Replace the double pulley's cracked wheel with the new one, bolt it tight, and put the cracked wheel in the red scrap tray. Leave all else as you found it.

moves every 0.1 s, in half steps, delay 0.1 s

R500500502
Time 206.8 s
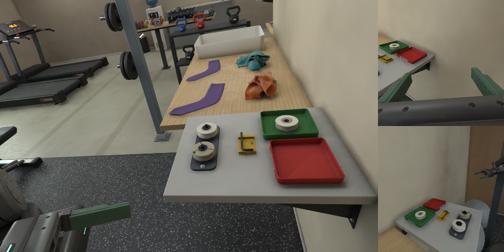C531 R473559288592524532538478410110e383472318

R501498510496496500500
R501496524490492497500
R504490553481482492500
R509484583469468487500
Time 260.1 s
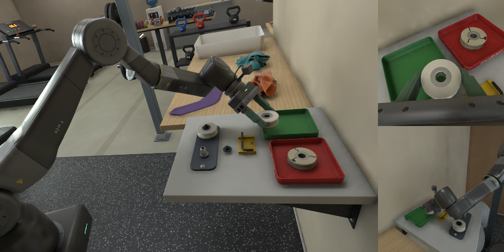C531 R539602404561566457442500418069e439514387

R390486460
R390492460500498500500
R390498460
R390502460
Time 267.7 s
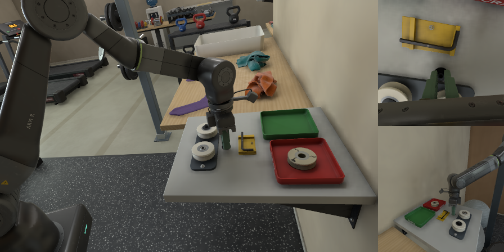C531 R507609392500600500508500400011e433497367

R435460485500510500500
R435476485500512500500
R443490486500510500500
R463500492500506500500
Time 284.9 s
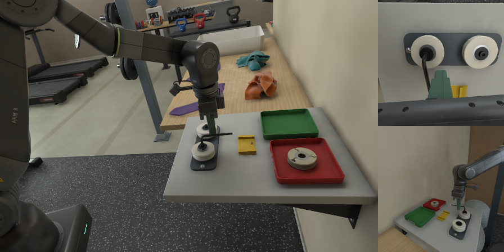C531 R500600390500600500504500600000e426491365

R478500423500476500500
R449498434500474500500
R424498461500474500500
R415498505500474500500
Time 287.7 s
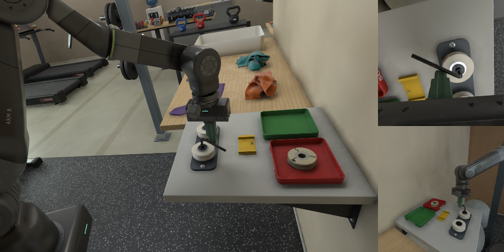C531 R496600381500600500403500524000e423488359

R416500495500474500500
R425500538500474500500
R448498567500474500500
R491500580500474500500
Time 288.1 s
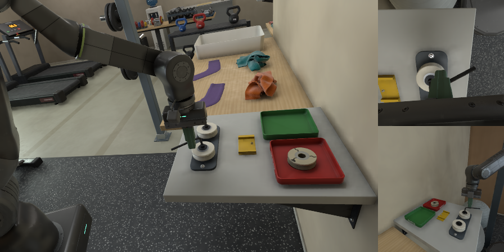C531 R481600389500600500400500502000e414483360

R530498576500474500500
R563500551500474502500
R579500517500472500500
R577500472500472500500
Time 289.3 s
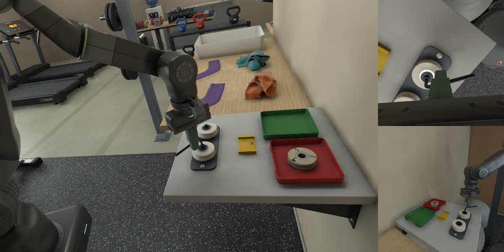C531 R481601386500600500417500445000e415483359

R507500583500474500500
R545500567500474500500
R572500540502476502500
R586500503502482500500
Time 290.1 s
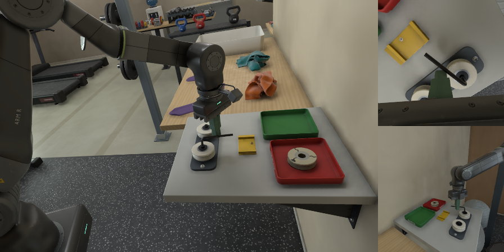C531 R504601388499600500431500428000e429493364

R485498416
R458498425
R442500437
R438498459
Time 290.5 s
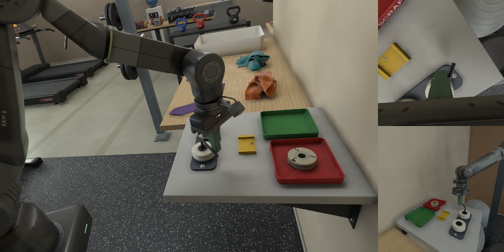C531 R497601373500600501431501428000e424487356

R440498479
R444500496
R451500505
R461500508
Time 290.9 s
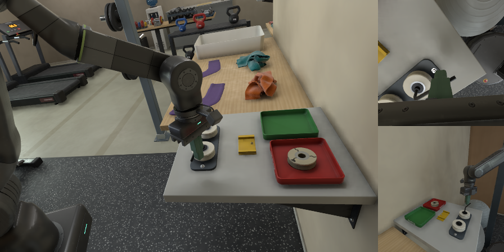C531 R486601371501600501431501428000e416483353

R465500508
R465500508
R469500511
R475500509
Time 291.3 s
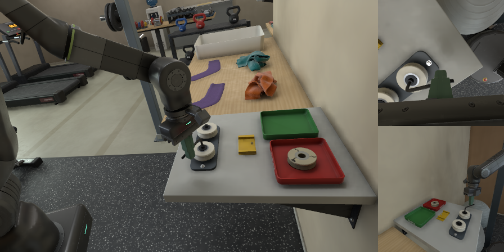C531 R481601373501600500431501428000e413481353

R481502510
R485502506
hold
hold
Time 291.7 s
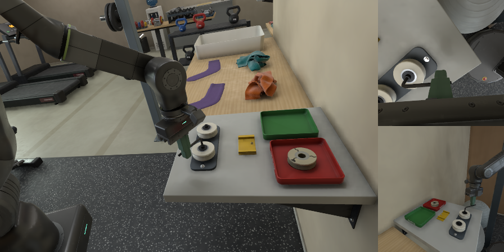C531 R479601373501600500431501428000e412481353

hold
R489502507
R489502509
R485502510
R483502512
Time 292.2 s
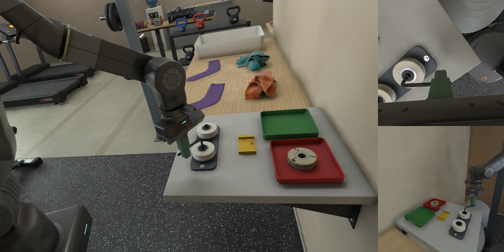C531 R479601373501600500431501428000e411481354

R482502514
R480502516
R480502514502500504500
hold
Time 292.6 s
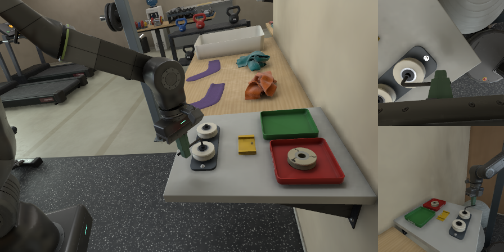C531 R479600374502600499430501428000e411480354

hold
R485502510
R489502505
R496498498
R503492492
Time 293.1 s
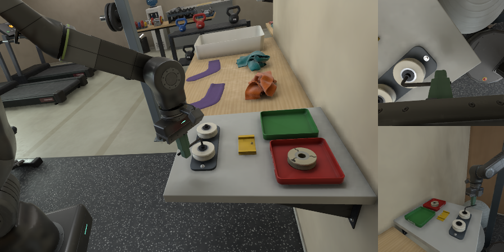C531 R479600373501600500430501428000e411481354

R505478492
R505466494498496502500
R502466498490486501500
R500474502478474500519
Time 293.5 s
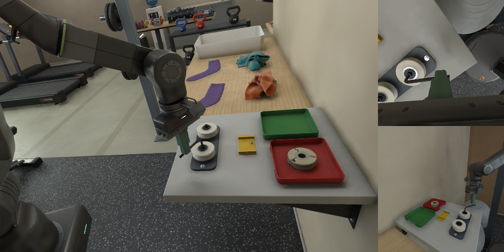C531 R480595372500600497434498425000e409480352

R497484506468460499500
R495490510460450498500
R495492510456446497500
R495494510454446495500
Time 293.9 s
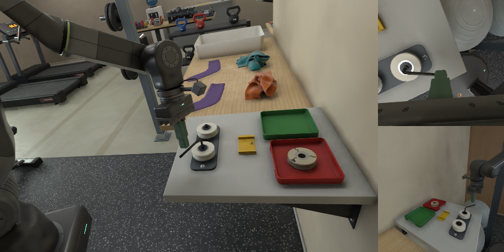C531 R479592374507595470462475411017e409481359

R497496512456446495500
R497496512456446497500
R499498512456446497500
R498502514456446497500
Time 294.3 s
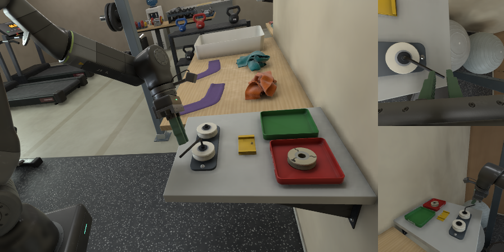C531 R479592377529579445501443418019e408484368

R498506516456446497500
R498510516456446497500
R500514518458446497500
R500516518460450496500
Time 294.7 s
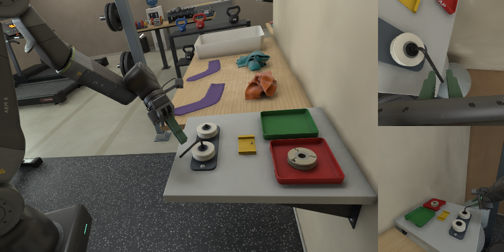C531 R479594381554559440528420447019e408487377

R500514514468460497500
R499508508480474498500
R500504502490488499500
R500500500498496500500
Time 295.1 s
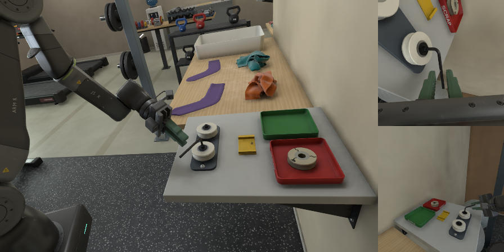C531 R479596383565550442534413463019e409490381

hold
R498498496
hold
R501500494500498500500
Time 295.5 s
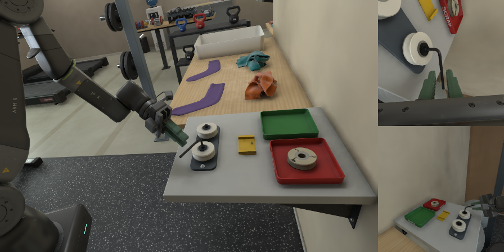C531 R479596383565550443534413463019e409490381

R505502492
R509506487500496500500
R514508483
R516510482500498500500
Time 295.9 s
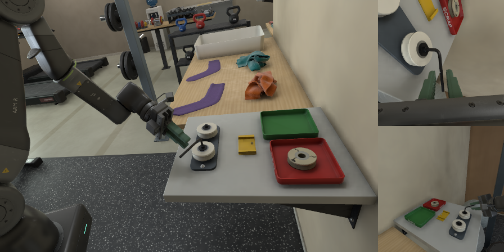C531 R481597381566550444535413464019e410490380

R514510485
R509506489500498500500
R505504492
R502502496
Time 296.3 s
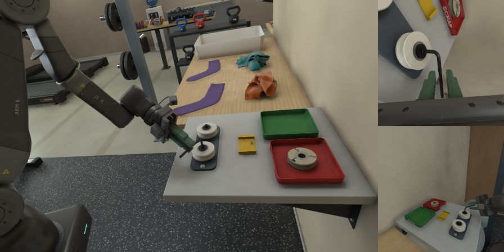C531 R484599379567550444536413465019e413491380

hold
hold
R498498498500500500481
hold
hold
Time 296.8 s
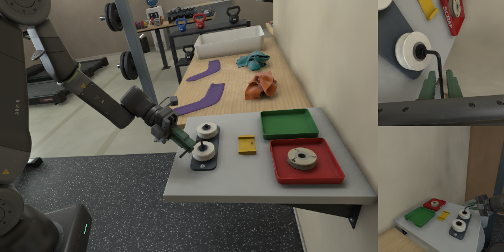C531 R484599379567550444536413465017e413491380

hold
hold
hold
R498494498
R498490498502500500500
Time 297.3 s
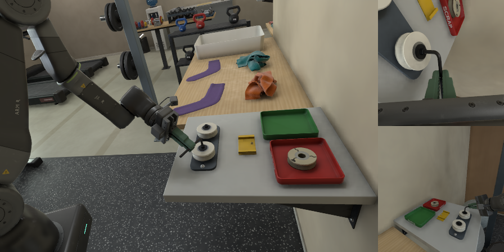C531 R484599379566550444536413465005e413491380

R500484498504504498500
R502482498509510495500
R504486498521522490500
R508494499536536484500
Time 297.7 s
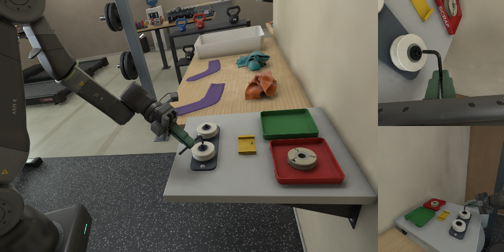C531 R485596379564552443529416455005e412490378

R514500502544546481500
R515502506547550479500
R517504510549550479500
R519504512549550479500
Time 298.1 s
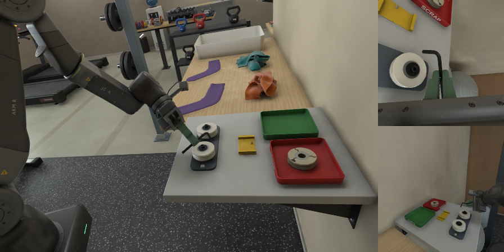C531 R489597381550565443491438422005e413490377

R522502517549550479500
R526502519549552477500
R528502519549552477500
R532504522549550479500
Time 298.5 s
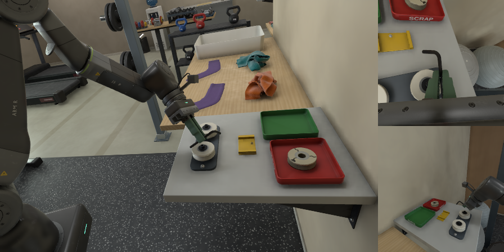C531 R494598384542575450456469416005e416490375

R534508524549550479500
R538514524549550477500
R540520522549550477500
R542524523549550479500
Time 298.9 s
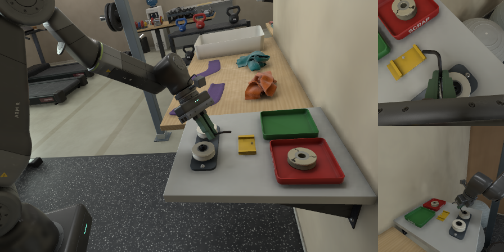C531 R503602391539586466422511439005e420492374

R546524523549550479500
R548522521549550477500
R548522517549550477500
R550520518549550477500
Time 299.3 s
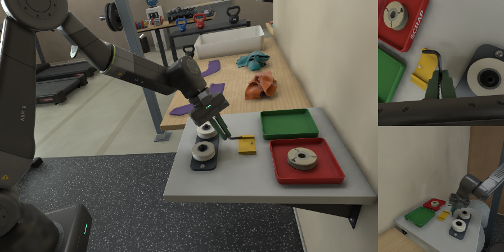C531 R513606395542589480411537474005e426495374

R549520513544546481500
R541520509538540484500
R526514505525526489500
R512510501513512493500
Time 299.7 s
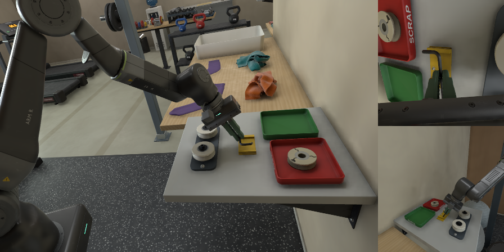C531 R522611397549587491414549513005e431499374

hold
R498500498
hold
hold
R498502500
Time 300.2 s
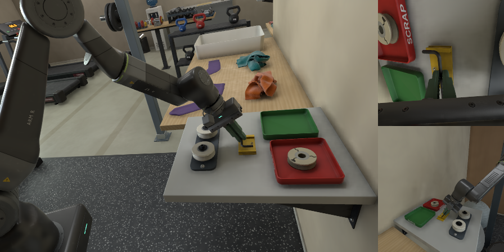C531 R522612397549587492414550514005e432499374

R498506500
R496510498
R496512498502500502500
R496510498
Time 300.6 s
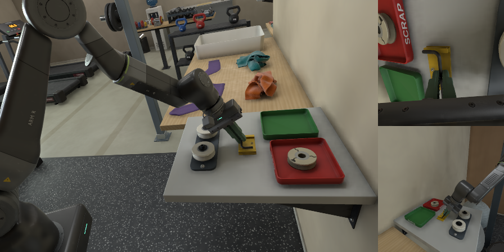C531 R522614397549587492414549514005e433500374

R498506498
hold
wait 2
R498498500500500500510
R498498500500500500508
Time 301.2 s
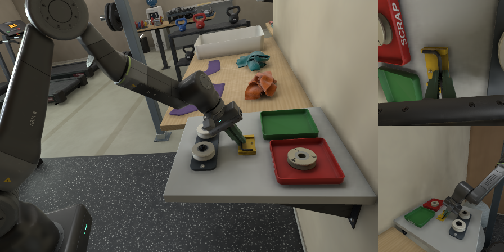C531 R522615397548587492414549514005e433500374

hold
R496502498
R498496498
R494488499
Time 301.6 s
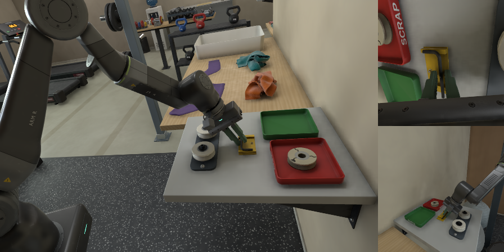C531 R521614398548587492414549514013e433500374

R486478500
R480466500
R474452499500500498540
R470440495500500498540
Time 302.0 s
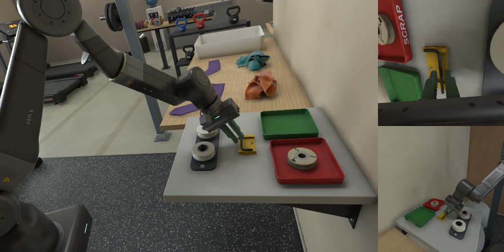C531 R518608398549587492414549514013e428496372

R467430488500500500540
R466424482500500500540
R468432482500502500540
R475450487500500502540
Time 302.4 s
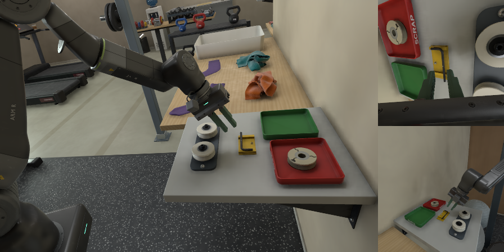C531 R511593395549587492414550515053e417487366

R487470495500500502540
R494486497500500500540
R498496498500500500540
R498500498500500500531
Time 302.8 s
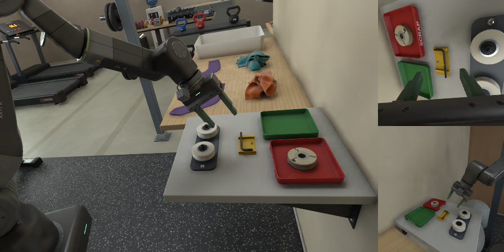C531 R509589394548587492414549514089e415485364

hold
hold
hold
hold
